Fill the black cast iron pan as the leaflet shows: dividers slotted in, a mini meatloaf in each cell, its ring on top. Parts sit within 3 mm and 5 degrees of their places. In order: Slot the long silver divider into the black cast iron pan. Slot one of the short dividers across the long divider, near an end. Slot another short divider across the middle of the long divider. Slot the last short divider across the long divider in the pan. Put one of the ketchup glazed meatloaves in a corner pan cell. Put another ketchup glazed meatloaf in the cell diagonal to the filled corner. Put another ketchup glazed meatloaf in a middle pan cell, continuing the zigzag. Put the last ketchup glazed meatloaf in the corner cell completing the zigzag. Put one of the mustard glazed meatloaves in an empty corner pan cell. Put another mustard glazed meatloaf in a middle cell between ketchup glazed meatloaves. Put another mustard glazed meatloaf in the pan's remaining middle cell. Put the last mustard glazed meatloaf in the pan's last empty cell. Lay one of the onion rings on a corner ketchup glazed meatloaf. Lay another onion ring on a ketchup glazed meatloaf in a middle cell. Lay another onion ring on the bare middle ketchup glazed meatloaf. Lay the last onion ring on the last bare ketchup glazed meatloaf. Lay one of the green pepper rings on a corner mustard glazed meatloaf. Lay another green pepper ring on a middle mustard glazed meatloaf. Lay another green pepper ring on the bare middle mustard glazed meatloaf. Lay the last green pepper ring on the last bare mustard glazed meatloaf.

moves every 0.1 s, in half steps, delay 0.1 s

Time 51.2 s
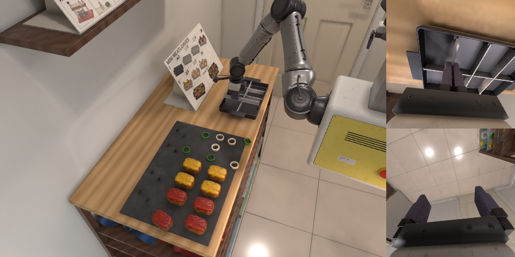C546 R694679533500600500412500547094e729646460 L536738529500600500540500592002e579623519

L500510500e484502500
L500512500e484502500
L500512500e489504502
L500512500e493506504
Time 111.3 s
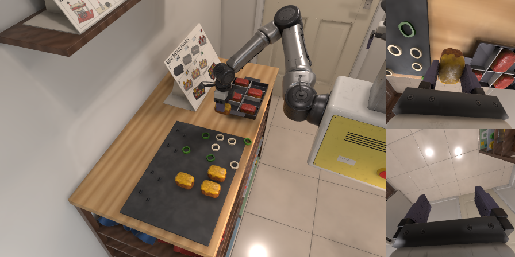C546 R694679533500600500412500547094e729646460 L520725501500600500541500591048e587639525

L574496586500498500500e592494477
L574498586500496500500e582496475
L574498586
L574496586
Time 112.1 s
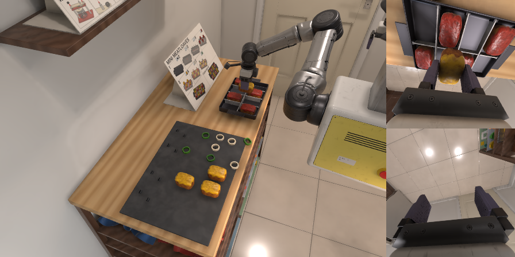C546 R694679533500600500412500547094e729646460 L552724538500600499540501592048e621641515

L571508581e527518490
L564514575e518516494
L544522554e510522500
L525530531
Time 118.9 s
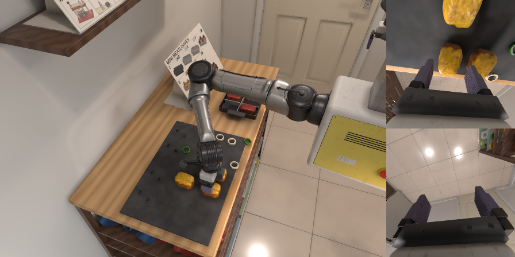C546 R694679533500600500412500547094e729646460 L500736401500600500538500593068e495669480

L499530498
L499524498
L500514500
L500506500
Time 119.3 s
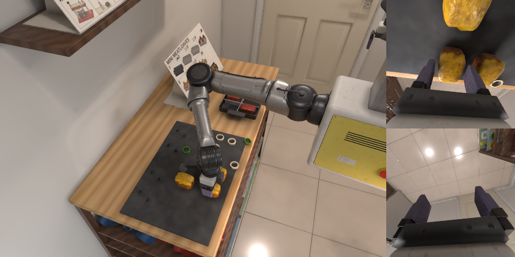C546 R694679533500600500412500547094e729646460 L500742401500600501538499593063e494670478

hold
L500500500500500500482
hold
hold
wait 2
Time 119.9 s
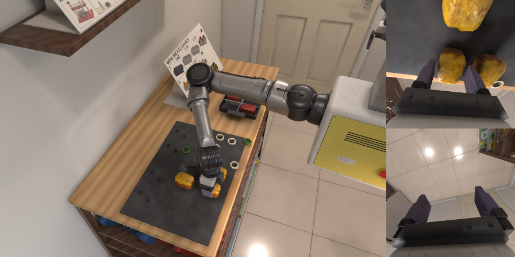C546 R694679533500600500412500547094e729646460 L500743401500600501538500593060e494670478

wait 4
L500500500500500500496
hold
hold
hold
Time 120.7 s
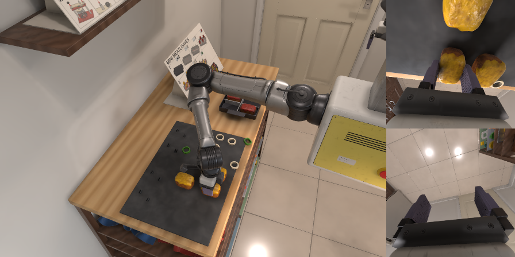C546 R694679533500600500412500547094e729646460 L500742401500600500538500593048e494670478

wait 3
L500484500
L500466500
L500448500
L499438506
L497444528
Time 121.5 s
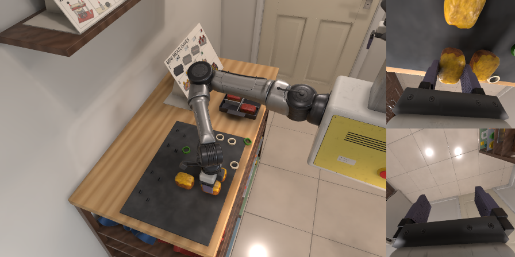C546 R694679533500600500412500547094e729646460 L500736401500600500538500593048e495669479

L495458554
L494474583
L496484602
L498492611500502500500
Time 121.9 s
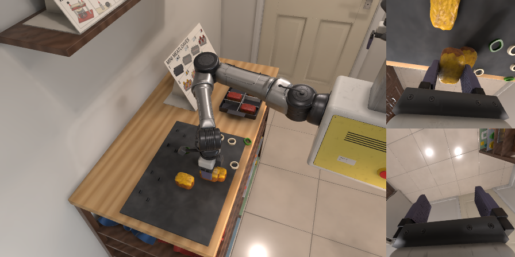C546 R694679533500600500412500547094e729646460 L499727411500600500538500593048e502664491

L502496612
L504498610500502500500
L506498611
L510498612
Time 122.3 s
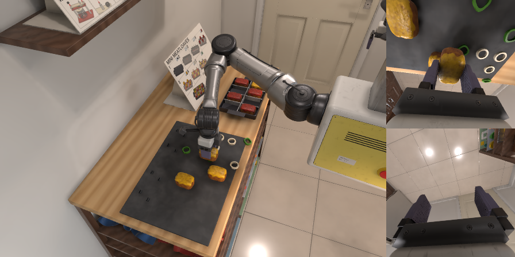C546 R694679533500600500412500547094e729646460 L499726435499600500539500592048e521656510

L512498610
L515498609
L519496610
L521496610
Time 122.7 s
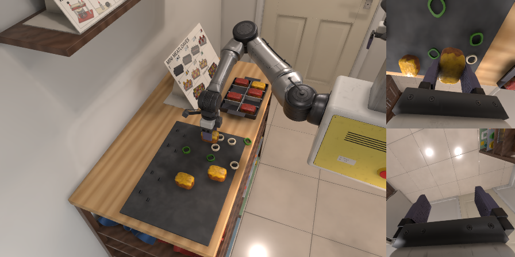C546 R694679533500600500412500547094e729646460 L502725458500600500539500592048e544650522

L525496609
L527498608
L530498606
L534498605
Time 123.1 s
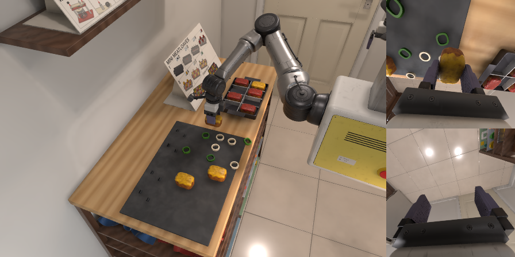C546 R694679533500600500412500547094e729646460 L507725482499600500539500592048e567646527

L536498606
L538496604
L541496603
L545498602
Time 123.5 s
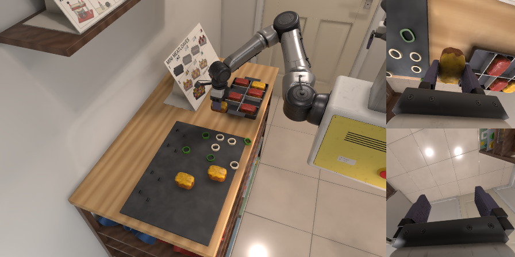C546 R694679533500600500412500547094e729646460 L515725504500600500539500592048e586646527

L548498600
L550498599
L552498597
L555500596
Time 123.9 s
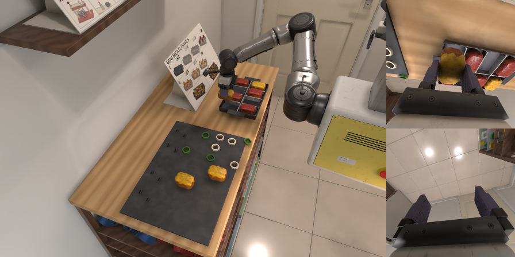C546 R694679533500600500412500547094e729646460 L525724525499600500539500592048e601647525

L557502594
L557508588
L553516579
L538524555
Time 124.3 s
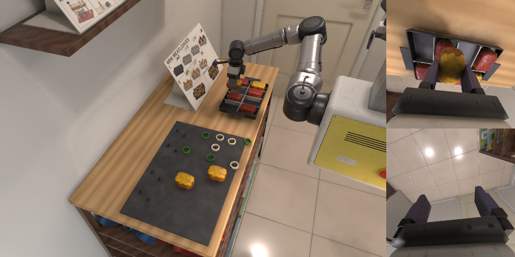C546 R694679533500600500412500547094e729646460 L537725545499600500539500592048e611650523

L522528530
L508522510
L501514502
hold
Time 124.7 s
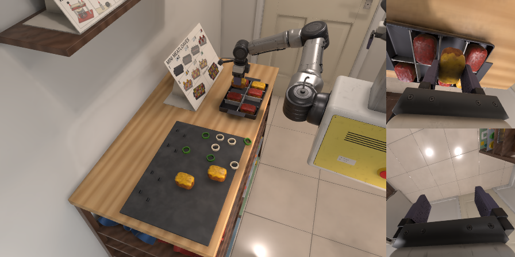C546 R694679533500600500412500547094e729646460 L543730553500600500539500592048e613655523

hold
hold
L498518500
L498538501
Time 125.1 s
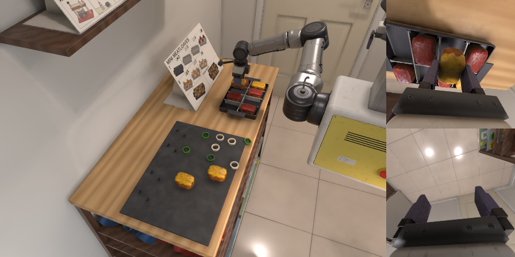C546 R694679533500600500412500547094e729646460 L543731553500600500539500592048e613655523

L500548500
L500542500
L500534500
L500524500500500500510
